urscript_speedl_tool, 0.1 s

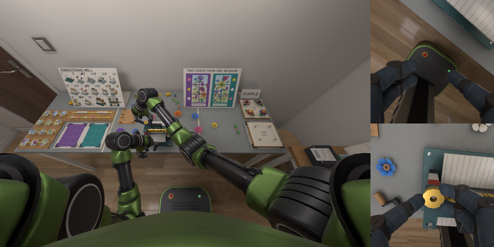R -252 664 433, 0 100 0, 98 0 18, 17, tips 0 -17 144, 12 17 146, -12 15 146. L -198 669 239, 0 100 0, 86 0 52, 38, tips 0 28 146, 12 -27 147, -12 -27 147. Base. Head 0 57. Camera 800, 0 84 54, 100 0 0

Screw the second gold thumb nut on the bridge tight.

speedl(in_tool([0.006, 0.000, 0.000, 0.00, 0.00, 0.00]), a=5) # right
rq_move(251) # right
set_thumb([0.000, -0.030, 0.019]) # right
set_index([0.000, 0.025, 0.015]) # right
set_middle([0.000, 0.024, 0.014]) # right
speedl(in_tool([0.000, 0.000, 0.000, 0.00, 0.00, 0.00]), a=5) # left
rq_move(178) # left
set_thumb([0.000, 0.000, 0.000]) # left
set_index([0.000, 0.000, 0.000]) # left
set_middle([0.000, 0.000, 0.000]) # left
set_base([0.000, 0.000, 0.00])
set_head([0.00, 0.00])
